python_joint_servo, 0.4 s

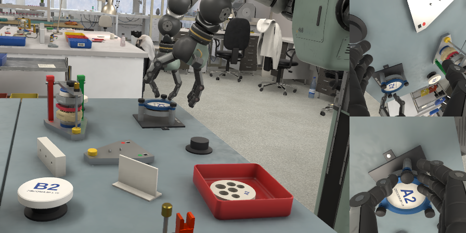R joints 111 14 -128 88 -58 21 -5, 580 -101 945, 0 0 -100, -98 22 0, 30, tips 0 -25 145, 23 23 146, 0 23 146, -23 22 147. L joints 114 53 -115 109 -57 1 -35, 603 232 1035, 37 -22 -91, 93 2 37, 112, tips 0 66 145, 23 -64 147, 0 -64 147, -23 -64 146. Torso joints 761. Base. Camera 737 1217 1241, -15 -95 -27, -99 13 8
right.servo_j([1.932, 0.247, -2.232, 1.530, -1.013, 0.366, -0.082])
right.gripper.move(0.030)
right.move_thumb(0.000, -0.025, 0.145)
right.move_index(0.023, 0.023, 0.146)
right.move_middle(0.000, 0.023, 0.146)
right.move_ring(-0.023, 0.022, 0.147)
left.servo_j([1.991, 0.927, -2.007, 1.900, -0.998, 0.018, -0.614])
left.gripper.move(0.112)
left.move_thumb(0.000, 0.066, 0.145)
left.move_index(0.023, -0.064, 0.147)
left.move_middle(0.000, -0.064, 0.147)
left.move_ring(-0.023, -0.064, 0.146)
torso.move(0.761)
base.move(0.000, 0.000, 0.000)

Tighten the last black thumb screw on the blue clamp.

right.servo_j([1.943, 0.245, -2.249, 1.544, -0.991, 0.364, -1.002])
right.move_thumb(0.000, -0.024, 0.145)
right.move_ring(-0.023, 0.022, 0.146)
left.move_middle(0.000, -0.065, 0.147)
